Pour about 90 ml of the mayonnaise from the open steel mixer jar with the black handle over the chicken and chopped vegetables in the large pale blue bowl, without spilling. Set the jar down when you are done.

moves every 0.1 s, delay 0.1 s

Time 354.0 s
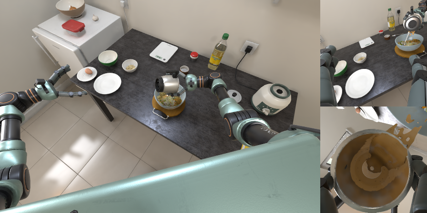C560 R516652378403521508509569428091t500443646i512551645m488551647e572610300 L403626362573520566559531426126t500575645i512426647m488426647e399606253

R502498499499500504500
R502497498499500504500
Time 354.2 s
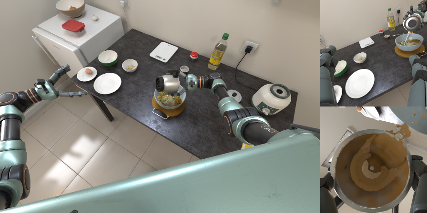C560 R516652379402519508507569428091t500443646i512551645m488551647e572608301 L403626362572520566559531426126t500575645i512426647m488426647e399606253

R502497498499500503500
R502498498499500502500
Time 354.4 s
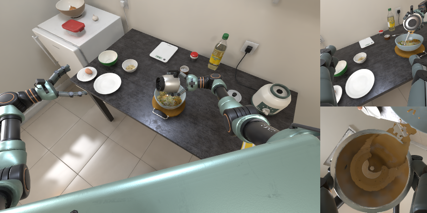C560 R517652379402516507506568427091t500443646i512551645m488551647e571608302 L403626362573520566559531426126t500575645i512426647m488426647e399606253

hold
hold
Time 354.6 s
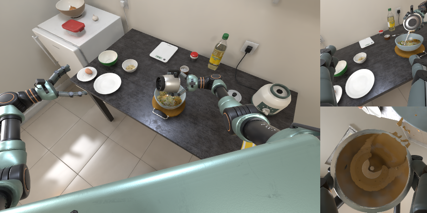C560 R517652379401515507505568427091t500443646i512551645m488551647e571607303 L403626362573520566559531426126t500575645i512426647m488426647e399606253

hold
hold
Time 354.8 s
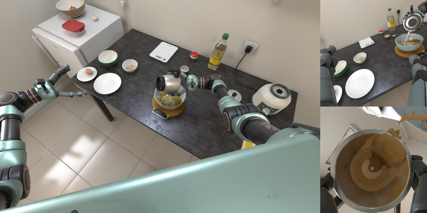C560 R517652379401514507504568426091t500443646i512551645m488551647e571607303 L403626362573520566559531426126t500575645i512426647m488426647e399606253

hold
hold
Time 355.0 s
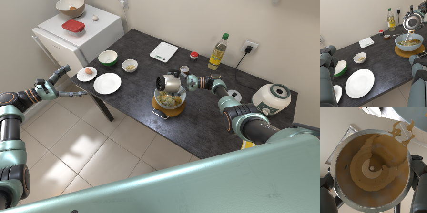C560 R517652379401514507504568427091t500443646i512551645m488551647e571607303 L403626362573520566559531426126t500575645i512426647m488426647e399606253

hold
hold
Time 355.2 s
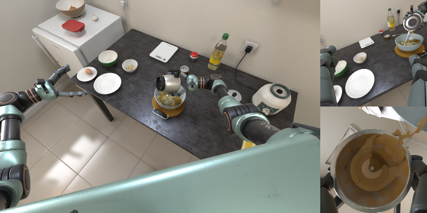C560 R517652379401514507504568427091t500443646i512551645m488551647e571607303 L403626362573520566559531426126t500575645i512426647m488426647e399606253

hold
hold
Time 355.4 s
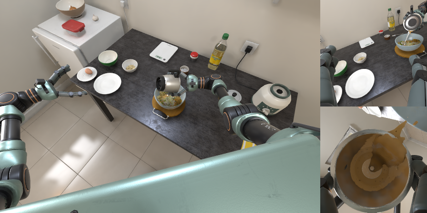C560 R517652379401514507504568427091t500443646i512551645m488551647e571607303 L403626362573520566559531426126t500575645i512426647m488426647e399606253

hold
hold
